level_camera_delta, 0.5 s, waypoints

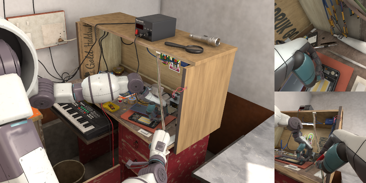R 114 756 981, 7 50 86, 36 -82 44, 0, tips 21 43 153, 24 70 155, 9 56 79. L 129 820 1204, 4 99 -11, -96 1 -29, 0, tips 24 -50 133, 28 -65 135, 9 -55 79. Base. Camera 1592, 1 47 88, 100 -3 0

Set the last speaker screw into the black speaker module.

R500500500t502509497i501491497m500500500 L500500500t500502500i500498500m500500500 B500500500
